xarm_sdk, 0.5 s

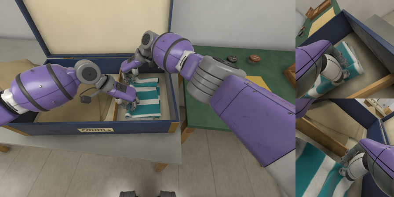R 599 85 49, 0 0 -100, -2 100 0, 1, tips 19 41 123, 26 58 126, 3 56 125, -12 51 122. L 440 82 49, 0 0 -100, -2 100 0, 3, tips 16 -41 123, 22 -59 126, 3 -59 125, -13 -53 122. Base. Head 0 55. Camera 169 0 507, 57 0 -82, 0 -100 0
right.set_servo_cartesian([599.3, 85.0, 49.1, -179.8, -0.1, -178.9])
right.set_gripper_position(10)
right.move_thumb(18.7, 41.1, 122.9)
right.move_index(25.6, 58.4, 125.8)
right.move_middle(3.1, 56.1, 124.8)
right.move_ring(-12.2, 51.4, 121.8)
left.set_servo_cartesian([440.4, 82.4, 49.2, 179.9, -0.1, -179.1])
left.set_gripper_position(26)
left.move_thumb(16.2, -41.0, 122.8)
left.move_index(21.7, -58.8, 125.8)
left.move_middle(3.5, -59.1, 125.5)
left.move_ring(-12.9, -52.6, 121.5)
base.move(0.0, 0.0, 0.0)
head.move(0.1, 55.0)

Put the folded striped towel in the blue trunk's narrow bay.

right.set_servo_cartesian([599.3, 91.7, 43.7, -179.9, -0.1, -178.9])
right.set_gripper_position(0)
right.move_thumb(19.6, 69.5, 108.3)
right.move_index(20.0, 38.1, 116.8)
right.move_middle(4.2, 46.7, 120.2)
right.move_ring(-12.2, 51.3, 121.8)
left.set_servo_cartesian([440.4, 89.4, 42.7, 179.8, -0.2, -179.1])
left.set_gripper_position(0)
left.move_thumb(19.2, -68.9, 108.6)
left.move_index(19.8, -38.0, 116.7)
left.move_middle(4.4, -47.7, 120.3)
left.move_ring(-12.6, -52.2, 122.0)
base.move(0.0, -0.1, 0.0)
head.move(0.0, 55.0)
